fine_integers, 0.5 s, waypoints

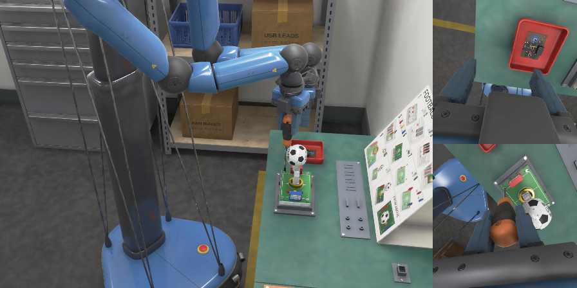R 420 210 207, 0 0 -100, 99 13 -1, 33. L 342 408 115, 0 0 -100, 59 -81 0, 84. Base. Camera 1123 -776 1045, -57 56 -60, 72 70 -3
42004,21004,20707,-20665,-23644,86,3316,34177,40796,11534,29884,9677,60,8408,0,0,0

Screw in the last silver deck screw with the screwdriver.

41823,20977,20856,-5579,-30874,3,2,34160,40767,11556,29887,9678,66,8408,1,5,-3
